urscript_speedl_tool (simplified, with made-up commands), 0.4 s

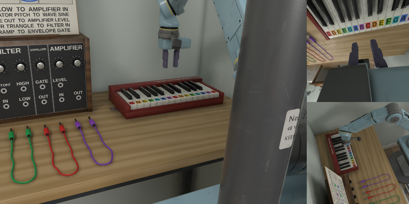R 54 251 974, -1 100 0, 90 1 43, 27. Camera 415, 1 37 93, 100 -4 0

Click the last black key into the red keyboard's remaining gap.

speedl(in_tool([-0.053, 0.000, -0.013, 0.00, 0.00, 0.00]), a=5)
rq_move(158)
